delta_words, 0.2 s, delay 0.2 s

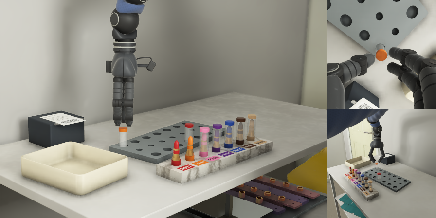R -100 374 1449, 0 100 -7, 2 -7 -100, 23, tips 0 -23 176, 15 22 178, -15 22 178. Camera 472, 1 24 97, 100 -2 0

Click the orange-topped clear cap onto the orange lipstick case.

R left 1 down 1 away 1 tipaway 0 open 1t500499500i500500500m500500500
